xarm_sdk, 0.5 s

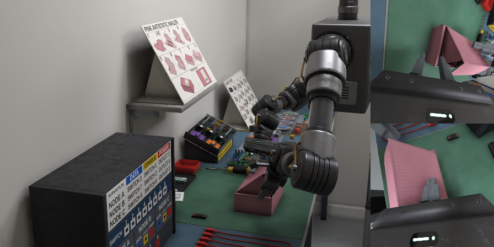R 353 22 122, 6 64 -76, 100 -1 8, 0. L 268 183 111, 45 -39 -80, 4 -89 46, 34. Base. Camera -169 1807 814, 39 -88 -27, -91 -40 -1
right.set_servo_cartesian([352.7, 21.6, 121.6, 174.3, -40.0, 93.1])
right.set_gripper_position(0)
left.set_servo_cartesian([268.0, 182.7, 111.1, 150.3, -22.7, 14.9])
left.set_gripper_position(261)
base.move(0.0, 0.0, 0.0)

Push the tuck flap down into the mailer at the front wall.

right.set_servo_cartesian([353.0, 20.4, 119.7, 174.4, -39.9, 93.2])
left.set_servo_cartesian([209.7, 128.9, 135.8, 147.5, -35.1, 23.0])
left.set_gripper_position(0)
base.move(-0.1, 0.0, 0.0)
